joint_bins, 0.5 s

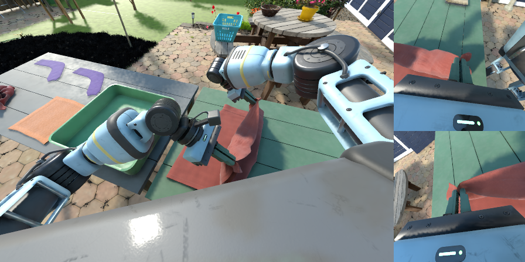R joints 118 19 -125 61 85 -113 -17, 553 -351 938, -33 -75 -57, -84 51 -18, 6. L joints 80 13 -67 113 93 -66 141, 288 -133 997, -42 -71 -57, -82 56 -10, 4. Torso joints 438. Base. Head -12 55. Camera 167 -15 1338, 56 -12 -82, -21 -98 0

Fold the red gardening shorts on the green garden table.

113 110 129 97 125 132 120 16 113 148 129 124 134 127 98 0 128 128 128 128 128 128
